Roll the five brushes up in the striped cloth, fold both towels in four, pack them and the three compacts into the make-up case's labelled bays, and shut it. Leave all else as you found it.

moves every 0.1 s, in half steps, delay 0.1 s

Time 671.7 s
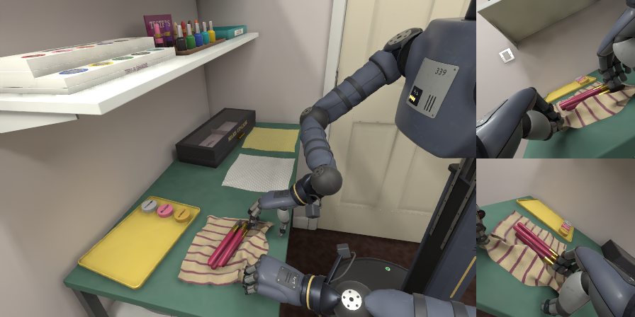C530 R511631381476597500407477530054t514508625i521577626m504577625r487578622l472580610e559582453 L501631344451576542575562475000t514458624i522453624m504454625r487453622l473451609e610588283

R506494477494486525500t501506500e500500503 L497484497501512496500
R506496477492486525500e500500503 L496486496501510496500
R506496477492486525500 L494486497501510496500
R506498480492488523500 L494486497500510497500t501499500i499496501m500496500r500496500l500496500
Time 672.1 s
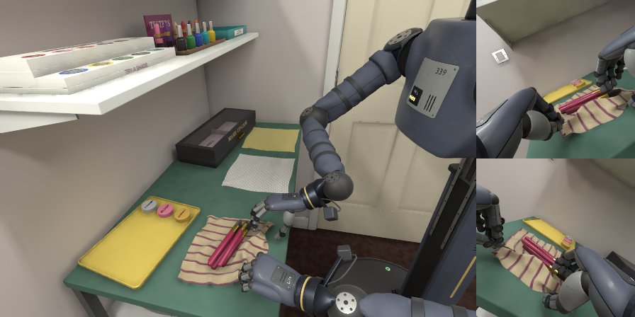C530 R512629375457590491411459521047t515516625i521577626m504577625r487578622l472580610e559582454 L500627343458577547574559469000t514458624i522453624m504454625r487453622l473451609e604579278

R503502486492490517500 L496484499500510497500t501500500i500496501m499495500
R499508493494494509500 L497486497501510496500i500497501
R497510497494496506500 L497486497501510496500t500498499i500501500
R497508497496496504500 L496488496501510496500t501496498i500502499m500500499
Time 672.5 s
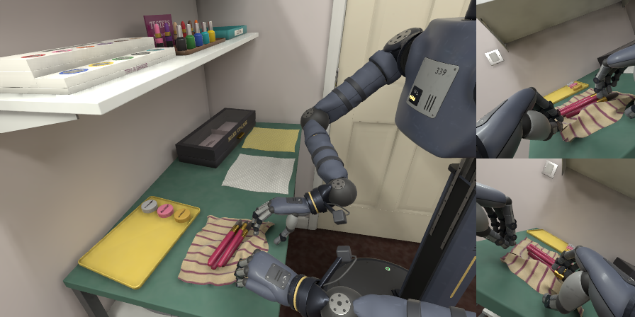C530 R511630372450585484414452519046t515516625i521577626m504577625r487578622l472580610e560584455 L499624343463578550573558464000t514459625i522448626m503449625r487449622l473447609e600574275

R499504499497498503500 L497492497t501494498i500504499m501502500
Lt501496499i500502499m501501500
Lt501496499m500501500
Lm500501499
R500500500
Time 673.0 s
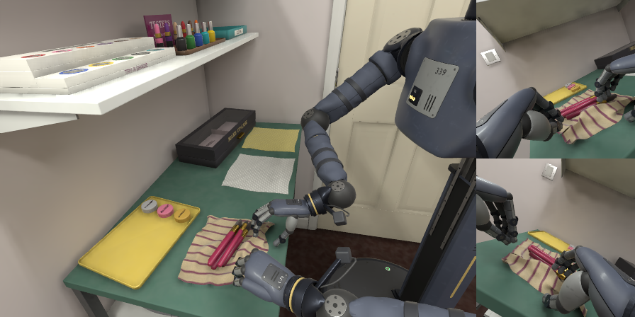C530 R511630372449584482414452518046t515516625i521577626m504577625r487578622l472580610e561584455 L499623342466578552573557462000t514458624i522449626m504449626r487449622l473447609e598572274

hold
Lt501496499i499503499
Rt500504500i500496500m500496500r500496500l500499500
R501494501501496499500t500505500i500495500m500495500r500495500l500491500 L500496503496506499500t501501500i500498500m500497500r500496500l499496500
R501486504501492496500t500505500i500494500m500495500r500495500 L499494504490512496500t500511501i501489501m500489501r500492500l499492500
R501476510503486492500t500505500i500494500m500495500r500494500l500497499 L499490504487518493500t500519501i500484501m500486501r500482500l500486500
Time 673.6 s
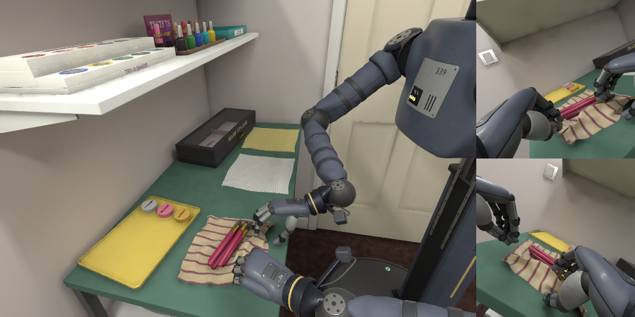C530 R511630372450584482414452516039t515519625i521573626m504574625r487574622l472575610e560584455 L499623343468580551572556459000t514458624i522447626m504448625r487447622l472445609e597571274

R501472513504482490500t500505500m500495500l500498499 L501490504486524492500t500518500i500485501m500484500l500485500
R503472514507478490500t500503500i500498500m500499500e478464540 L501488504483526492500t501511499i499490499m500489499r500488500
R503476514507478490500t500510498i500494499m500497499l500498500e479462541 L501490504482524493500l500493500
R503480514507476490500t500502500i500499500m500499500e482464541 L501490507483524494500
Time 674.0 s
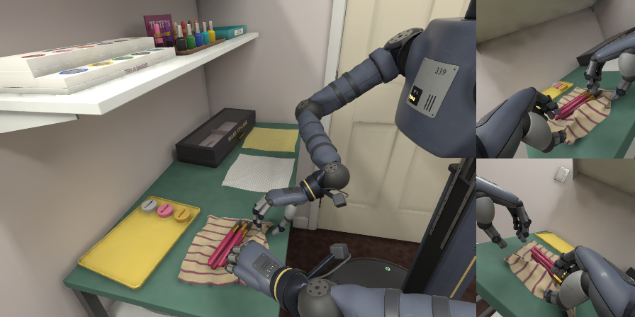C530 R512624375458588479409458503030t515524625i521568626m504569625r487569622l472571609e557579463 L500621344480587546566546441030t515476624i521431626m504431625r487430622l472429609e589561272

R504482516508476489500 L503492508483526494500
R504484518510476490500i500503500 L501490510483526497500
R502484518510474490500 L501490510483526497500
R504486518510472490500 L503492511483524497500
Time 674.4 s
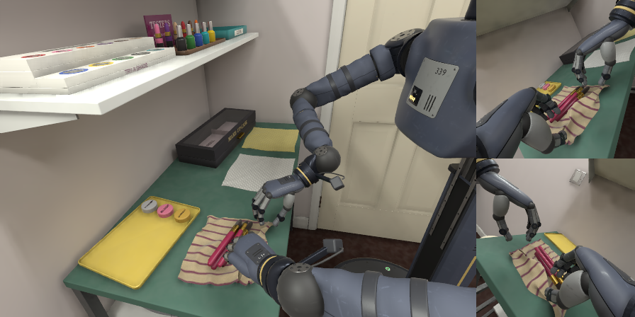C530 R513621378469593478408465484027t515526625i521568625m504568625r487569622l472571609e554571471 L501619345491592537555536425032t515477624i521430625m504430625r487429622l472427610e582555274

R503486520510472490500 L503494511483524497500
R504488521513472490500e487448533 L504494513484524499500
R504490521513470490500e487444530 L503492511484524499500
R504492518511472491500e490450527 L503494511486524500500
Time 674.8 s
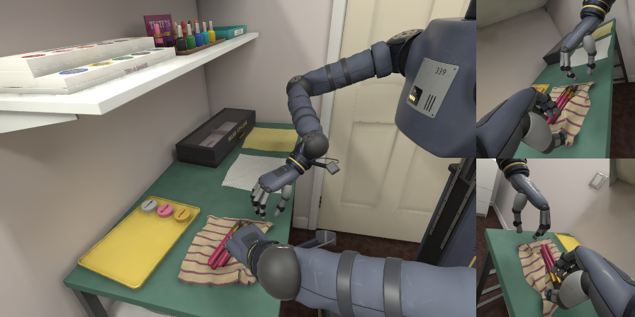C530 R515618382480596481411474462027t515526625i521568625m504568625r487569622l472571609e551562479 L502618347498596527541525412032t515477624i521430625m504430625r487429622l472427610e576552276

R503494520510476493500e493458521 L503494511487520501500
R503496514508480494500 L503496508490514501500
R503498511507486496500 L501496507494510500500
R500498506503492497500 L501498504497506500500
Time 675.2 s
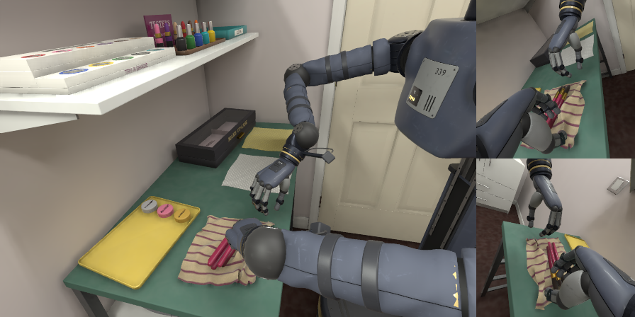C530 R516617386488598486418482445027t515526625i521568625m504568625r487569622l472571609e549552484 L502617349501598518528518406032t515477624i521430625m504430625r487429622l472427610e571551279

hold
hold
hold
B503500500
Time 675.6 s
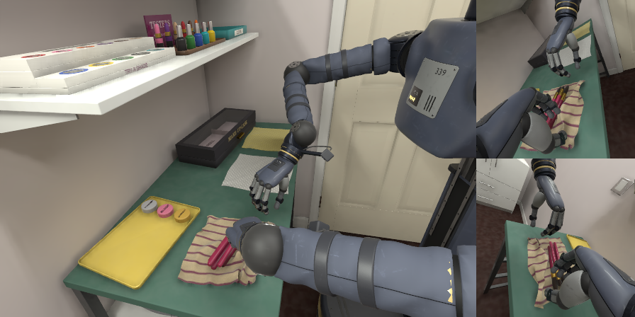C530 R515617386489598486419483444027t515526625i521568625m504568625r487569622l472571609e549551485 L502617349501598518527517405032t515477624i521430625m504430625r487429622l472427610e570551279

B514500500
B529500499
B543500498
B553500498
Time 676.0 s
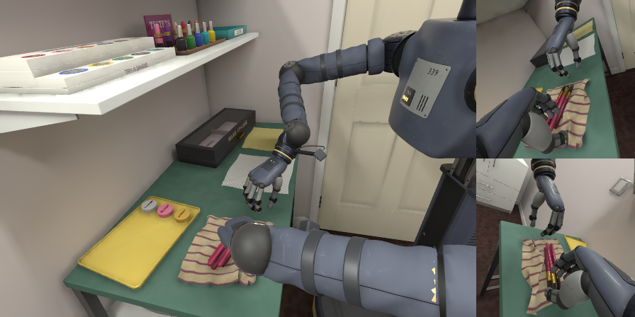C530 R508616386488598486419482444027t515526625i521568625m504568625r487569622l472571609e543551485 L495616349500598518527518405032t515477624i521430625m504430625r487429622l472427610e565551279

B557500498
B555500498
B547500499
B535500499
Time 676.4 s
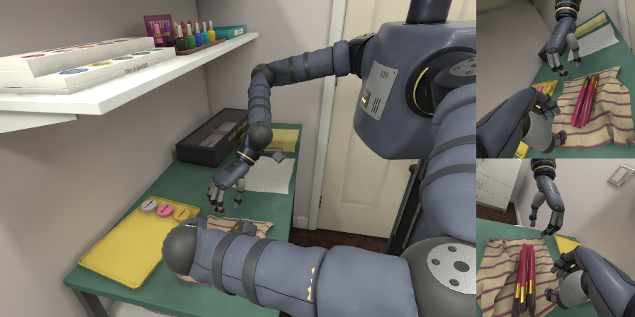C530 R484617388489598486419483444027t515526625i521568625m504568625r487569622l472571609e521551486 L470618351501598518527517405032t515477624i521430625m504430625r487429622l472427610e542551281

B520500499
hold
R508496500
hold
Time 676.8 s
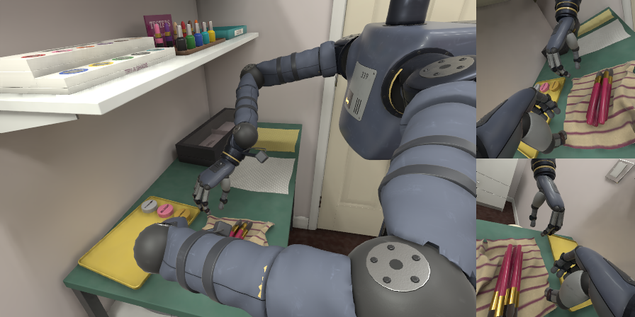C530 R477617389489598486419483444027t515526625i521568625m504568625r487569622l472571609e511551487 L463617352501598518526517405032t515477624i521430625m504430625r487429622l472427610e531551282

hold
hold
hold
hold
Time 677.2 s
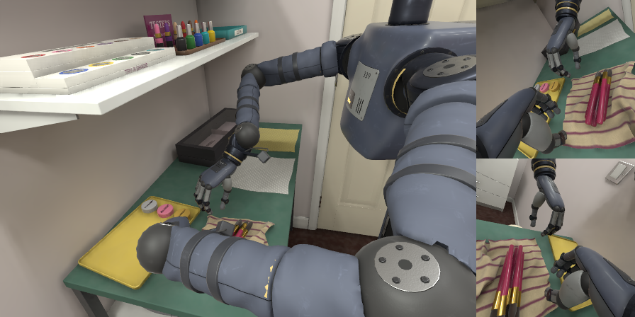C530 R477617389489598486419483444027t515526625i521568625m504568625r487569622l472571609e511551487 L463617352501598518527517405032t515477624i521430625m504430625r487429622l472427610e531551282

hold
R497504503503494500500 L500504503497506500500
R492510506506486497500 L496510507496512501500
R489514509507478496500 L493514513493518501500
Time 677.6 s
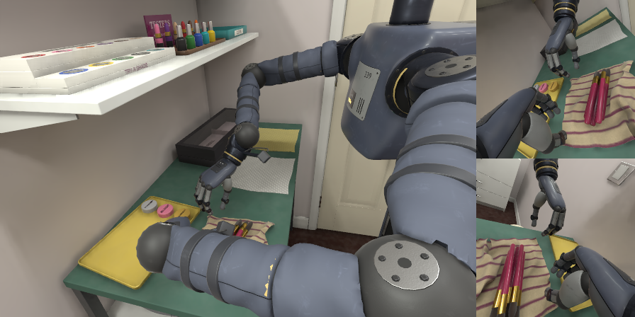C530 R477618389489599487421484441027t515526625i521568625m504568625r487569622l472571609e511551487 L463618352501599517524516404032t515477624i521430625m504430625r487429622l472427610e531551282

R487516510508472497500 L493516516490522501500
R487516510510470496500 L494516517489526503500
R487516510510470496500 L494516514490526504500
R487516510510470496500e484440470 L492518514490526504500
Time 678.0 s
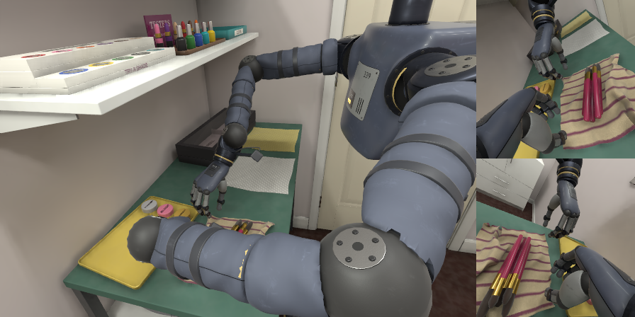C530 R474621391495600492434490426027t515526625i521568625m504568625r487569622l472571609e509544486 L462621355501599510507510401032t515477624i521430625m504430625r487429622l472427610e525552287

R486518511510472496500 L493518516489524503500
R486514511508474497500 L494516514490522501500
R489512509507478496500e491452458 L496512513493520501500
R493508507506484497500e494474469 L497510508494516503500
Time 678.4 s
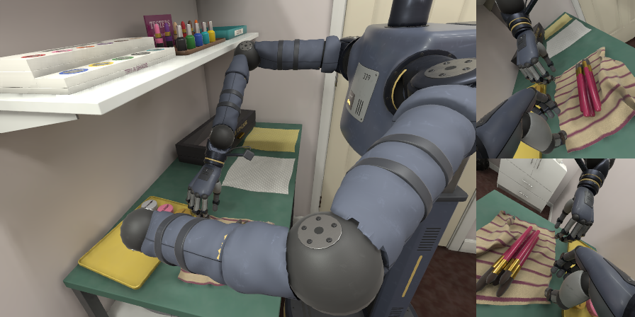C530 R471625394498600498450497413027t515526625i521568625m504568625r487569622l472571609e506531478 L461625357501600503490503401032t515477624i521430625m504430625r487429622l472427610e519554294

R496506504504488499500e497490483 L499506507496510501500
R499504501 L500504503497504500500
hold
L500500500
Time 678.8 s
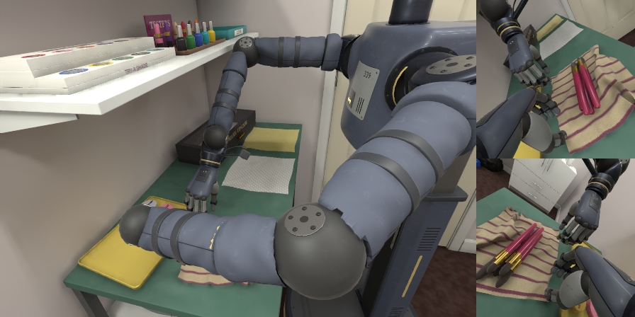C530 R471626395500600500456500410027t515526625i521568625m504568625r487569622l472571609e505528473 L460626358500600500483500401032t515477624i521430625m504430625r487429622l472427610e517554297

hold
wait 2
Re501510510
Re503534525
Re507552535
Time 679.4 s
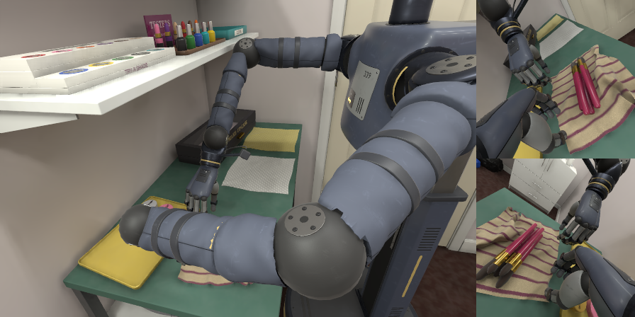C530 R471626394500600500456500410027t515526625i521568625m504568625r487569622l472571609e505529474 L460626358500600500483500401032t515477624i521430625m504430625r487429622l472427610e517554297

Re512560540
Re514560537
Re516562530
Re519564527
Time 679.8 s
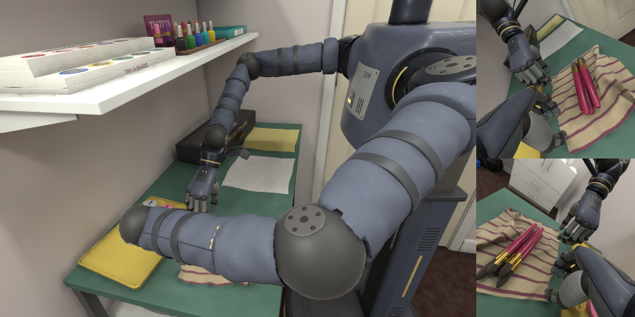C530 R471626395500600500456500410027t515526625i521568625m504568625r487569622l472571609e508544483 L460626358500600500483500401032t515477624i521430625m504430625r487429622l472427610e517554297

Re518564518
Re518558513
Re514538508
hold
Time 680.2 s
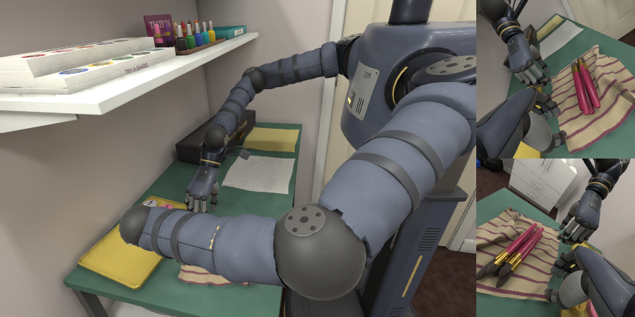C530 R471626395500600500456500410027t515526625i521568625m504568625r487569622l472571609e511553486 L460626358500600500483500401032t515477624i521430625m504430625r487429622l472427610e517554297

hold
R500500500
hold
R500500500
R500504500 L499504501
R499510499 L499510501
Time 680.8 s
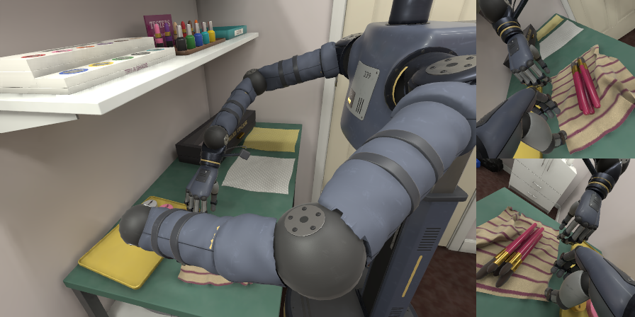C530 R470626395500600500456500410027t515526625i521568625m504568625r487569622l472571609e512555486 L460626358500600500483500401032t515477624i521430625m504430625r487429622l472427610e517554297

R499518499 L499518501
R499522499 L497522500
R497522500499500501500 L496524501501500501500
R497522500 L497522503
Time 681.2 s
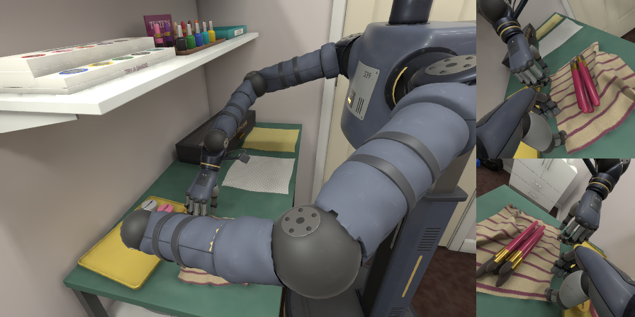C530 R470630394500600500456500410027t515526625i521568625m504568625r487569622l472571609e512557485 L460630359500600500483500401032t515477624i521430625m504430625r487429622l472427610e516556299

R497520500 L497520503
R497518500497500500500 L499516501
R499514499 L499514501501502499500
R500510500 L497510500
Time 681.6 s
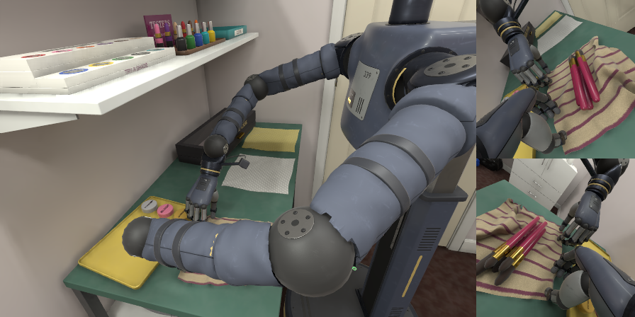C530 R470634394499600499456499410027t515526625i521568625m504568625r487569622l472571609e513560484 L459634359500600501483501401032t515477624i521430625m504430625r487429622l472427610e516558300

L499504501500500500500
R500500500
hold
hold
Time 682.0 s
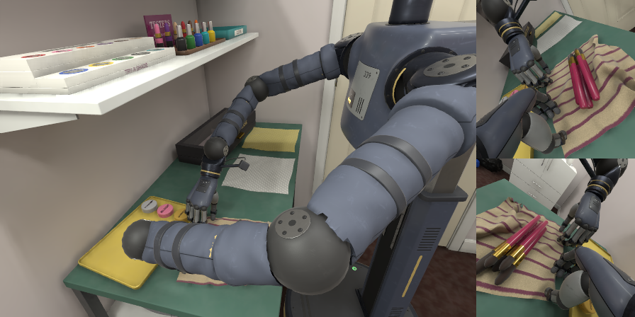C530 R469635394499600498456498410027t515526625i521568625m504568625r487569622l472571609e513561484 L459635359500600501483501402032t515477624i521430625m504430625r487429622l472427610e515559302

Rt500499499
L500502500
R500502500 L500506500
L500506500
Rr500497500l500498500 L501508499
Rt500504500i500498500m500498500r500494500l500495500 Lt499500501
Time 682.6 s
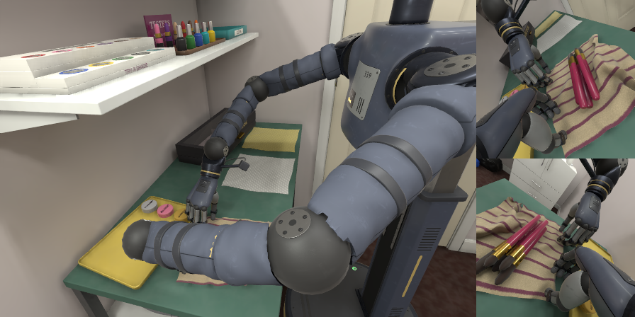C530 R469635394499600498456498410028t515525624i521568625m504568625r487569622l472571609e513561484 L459636359500600501483501401032t515477624i521430625m504430625r487429622l472427610e515559302

Rt500509499i500496499m500497499l500495500
hold
Rt500505499m500498499r500497500l500497500
Ri500498500m500498500l500497500 Lt500496500i500504500m500503500r500504500l500503500
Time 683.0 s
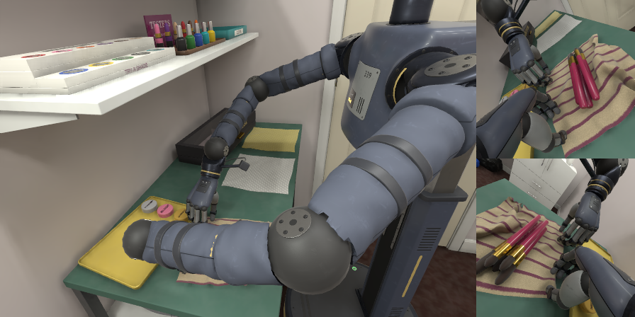C530 R470635394499600498456498410019t515532623i521565624m504566625r487563622l472566609e513561484 L459635359500600501483501401032t515476625i521430625m504430625r487429622l472427610e515559302

Rt501509497i500494499m500496499 L500508500t500495500i500505500m500504500r500505500l500505500
Rt502518493i500489497m500494498r500499500 Lt500495500i500505500r500505500
Rt502521492i499488497m500493498r500498500l500499500 L501506501t500494500i500505500m500504501r500505500l500505500
R500502500l500498500 Lt499494500i500505500m500504501r500505500l500506500
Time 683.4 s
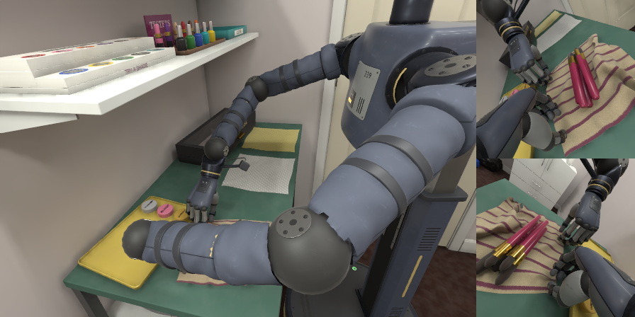C530 R470636394499600498456498410005t516540620i521559623m504562624r487561622l472563609e513561484 L459635359500600501483501401026t516475625i521434626m504433625r487433622l472431610e515559302

Rt501511496i499492498m500496500r500497500 Lt500498499i500506500m500505500r500505500l500506500
Rt502511496i500490497m501495500r500497500l501496500 Li500506500m500506500r500505500l500506500
R497502500t502512495i500489496m501495499r500497500 L501506501i500506500m500506500r500505500l500506500
Rt502513495i500488496m500495499r500497500l500496500 Li500506500m500506500r500505500l501506500
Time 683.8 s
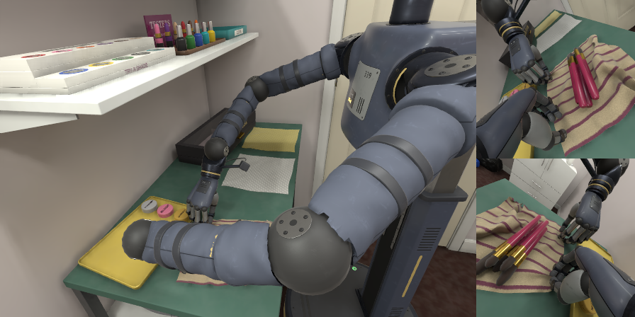C530 R470636394499600498456498410000t516546619i520559624m504557623r487558622l472561609e513561484 L459635359500600501483501401020t515475625i521441626m504438626r487439622l472438610e515559301

Ri499487496r500497500 Li500507500m500506500r500506500l501506500
R500502500l500498500 Li500507499m500506499r500506500l500506500
Rt502514493i499485495m500497499r500497500l500498500 L500506497i500508498m500506499r501506500l500506500
R500504500t502515493m501497499l500498500 Li500507498m500506499r501506500l500506499
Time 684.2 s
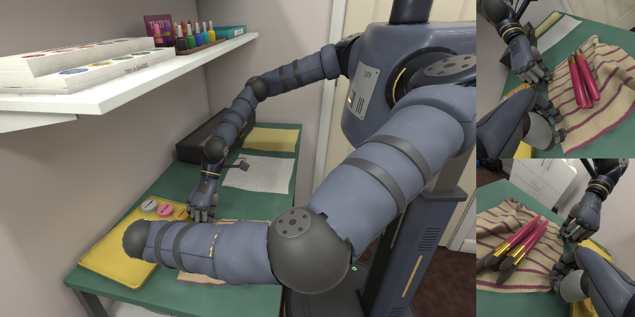C530 R470636394499600498456498410000t516546620i521559625m504553623r487555622l472557609e513561484 L459635360500600501483501402012t516473624i521446627m504445626r487446622l472445610e515559302

Rl500498500 L501506499m500505500r500505500
Ri499485494m500497499 L500508500m500505500
Rt502516493r500499500 Lt500489498i499503499m501502499
Rl500499500 Lt501478494i498509496m501504497
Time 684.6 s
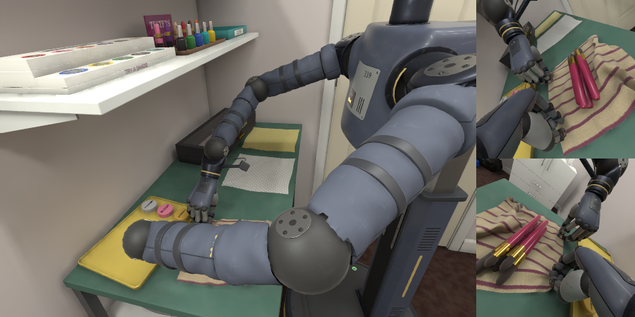C530 R470636394499600498456498410000t516546620i521559625m504553623r487553622l472555609e513561484 L459636360500600501483501402006t516473624i521453625m504451625r487452622l472451609e515559302

Lt503469489i498513494m501506496
Ri500483494m501497499r500499500 Li499512494m500507497
Rt502516492
Ri499483494l500499500 L501508499i499514493m501507497
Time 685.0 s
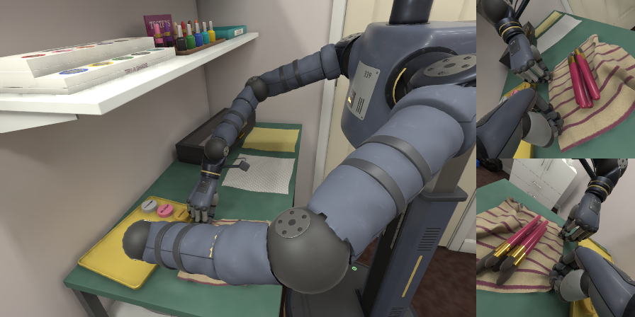C530 R470636394499600498456498410000t516547621i521559625m504551623r487552622l472554609e513561484 L459636360500600502483501402000t514461622i520454624m504452624r487453622l472451609e515559302

Rm500497499r500499500 Lt505480492i499515493m501506498
Rt502517492
Ri498483494
R499500499 L499500499t504479491
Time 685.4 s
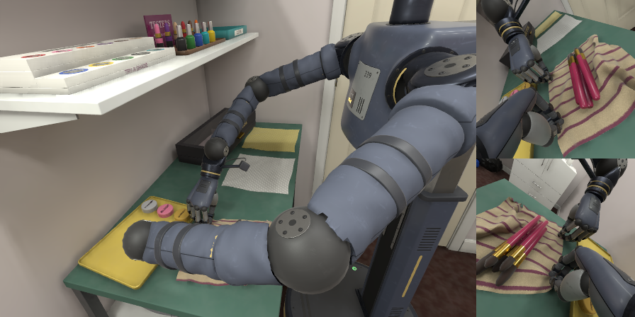C530 R470636394499600498456498410000t516547621i521558626m504550623r487551622l472553609e513561484 L459636360500600502483502402000t514459622i521454624m504455624r487453622l472451609e515560302

Rr500499500l500499500 Lm501505497
R497502500i499482493 L497502500
Rt503518491m500497499 Lt504479491
hold
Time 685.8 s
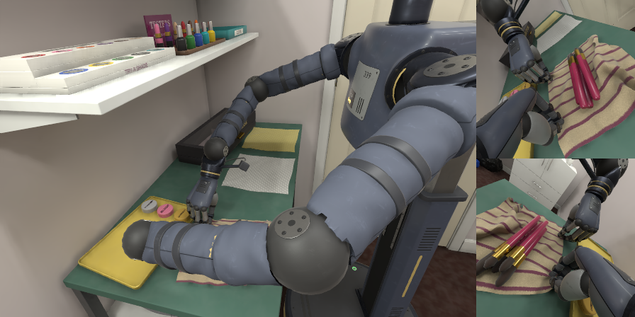C530 R469635394499600498456498410000t516547621i520558626m504550623r487550622l472552609e513561484 L459636360500600501483501402000t514459622i521453624m503456624r487453622l472451609e515559302

hold
Rt503518491m501497499l501499500 L500498497t504481492i498513494m501504498r500499500l500499501
Rr500499500 L500496494t503494497i500499500m500494500r500492501l498493501
L499494493t502512502i501484502m499480503r500485501l498484501
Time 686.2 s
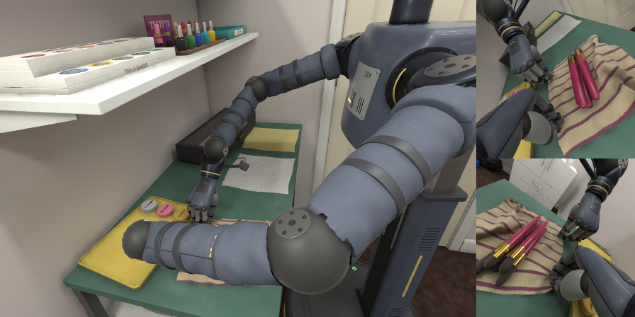C530 R469635394499600498456498410000t516547621i520558626m504550623r487550622l472551609e513561484 L459636359500600501483501402000t514458622i522453624m503455624r487452622l472451609e515559302

L500494494t501520503i500475502m500478502r499478500l500477500
L500494497t501519502i501479500m501483500r500483499l501483500
Li499485499m501489499r501490499l502490499
L500500500i499495499r501495499l501496499
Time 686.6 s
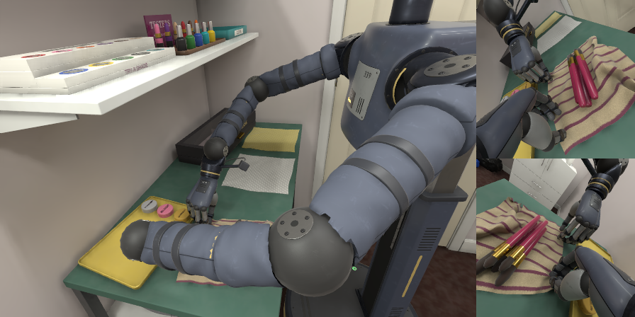C530 R469635394499600498456498410000t516547621i520559626m504550623r487549622l473551609e513561484 L459634358500600501483501402029t515476625i522431626m504433625r487431622l472429610e516559301

Lm500496500
Lr500499500
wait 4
L500504500
L500508500
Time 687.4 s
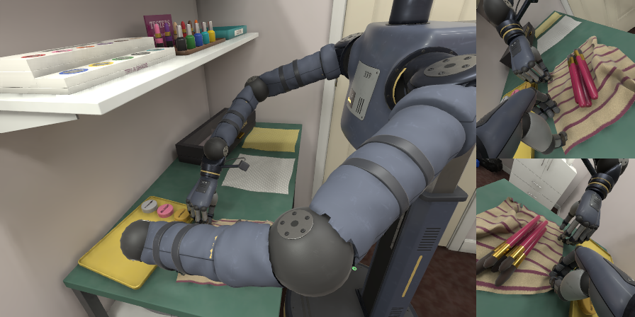C530 R469635394499600498456498410000t516547621i520559626m504550623r487549622l473551609e513561484 L459635358500600501483501402036t515479624i521428625m504428625r488428622l472426609e516559301

L500512500
L499514501
L500516500
Ri500481493 L501512499
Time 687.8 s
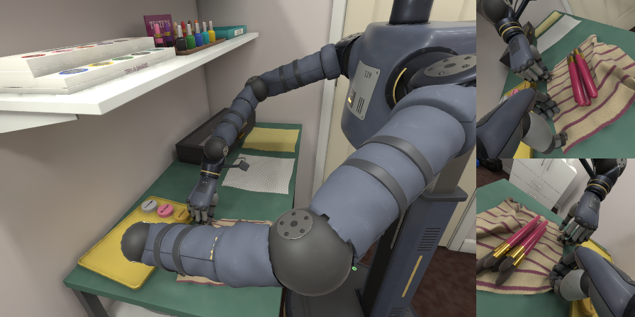C530 R470635394499600498456498410000t516547621i520559626m504550623r487549622l473551609e513561484 L458636358500600501483501401036t516479624i521428625m504428625r488428622l472426609e516559302

L501510499t499499501
Rm500496498 L501508499501500499500t499499501
hold
L500508500t498499500
